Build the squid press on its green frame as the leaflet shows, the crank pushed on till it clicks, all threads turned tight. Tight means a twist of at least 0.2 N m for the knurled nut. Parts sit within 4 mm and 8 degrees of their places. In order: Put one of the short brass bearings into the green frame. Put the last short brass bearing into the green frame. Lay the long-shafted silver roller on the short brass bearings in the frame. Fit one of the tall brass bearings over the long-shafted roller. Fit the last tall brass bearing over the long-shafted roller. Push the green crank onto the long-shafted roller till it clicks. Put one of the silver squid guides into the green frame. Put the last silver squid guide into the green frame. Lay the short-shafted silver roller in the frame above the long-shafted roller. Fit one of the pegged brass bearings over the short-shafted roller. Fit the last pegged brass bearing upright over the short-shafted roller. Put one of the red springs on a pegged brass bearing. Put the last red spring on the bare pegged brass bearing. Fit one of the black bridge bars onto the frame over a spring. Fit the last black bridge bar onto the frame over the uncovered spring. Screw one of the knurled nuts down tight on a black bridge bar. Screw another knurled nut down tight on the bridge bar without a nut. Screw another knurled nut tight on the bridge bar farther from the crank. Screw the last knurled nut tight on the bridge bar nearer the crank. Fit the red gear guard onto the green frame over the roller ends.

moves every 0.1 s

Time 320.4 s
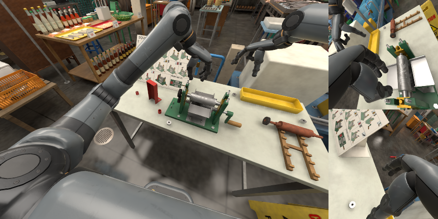C550 R597567370500600500465500594096t516488622i529606623m506606625r487540567e613515259 L534566352501600502400501496029t517476623i526430625m506430625r485431621e445571322 E514550

L454500524500483501500
L453500524500483500500
L453500524499483500500
L453501525499483501500
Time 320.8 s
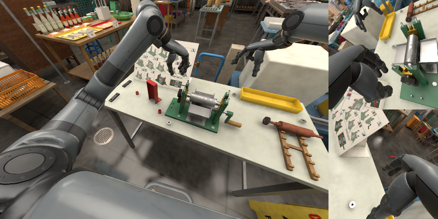C550 R597567370500600500465500594096t516488622i529606623m506606625r487540567e614515259 L514566363501600501405501470029t517476623i526430625m506430625r485431621e431573318 E514550

L454500525500483501500
L454500525500483501500
L455500523500484500500
L456500522500485500500
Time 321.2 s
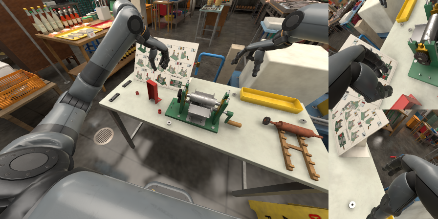C550 R597567370500600500465500594096t516488622i529606623m506606625r487540567e614515259 L496567372500600501414500450029t517476623i526430625m506430625r485431621e420573314 E514550

L463500519500487501500
L473500515499490501500
L484501509499494500500
L493500503500497500500
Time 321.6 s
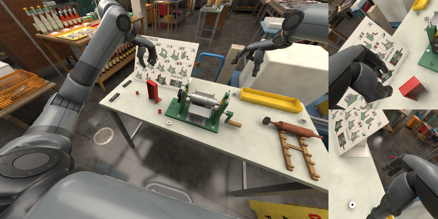C550 R597567370500600500465500594096t516488622i529606623m506606625r487540567e614515259 L481567380500600499424499435029t517476623i526430625m506430625r485431621e415572311 E514550

hold
hold
hold
hold
hold
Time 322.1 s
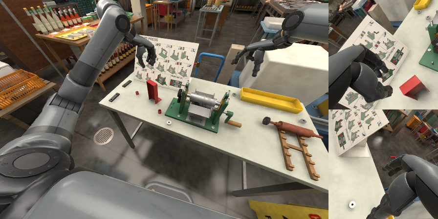C550 R597567370500600500465500594096t516488622i529606623m506606625r487540567e613515259 L481567380500600500425499434029t517476623i526430625m506430625r485431621e415572311 E514550

R491500498t500511502i499491502m500496500e497494499
R480500495500500499500t500517502i499486502m500491500
R467500492t500517502i499486501m500489500
R456501490500501498500t500512500i499490499m500489499
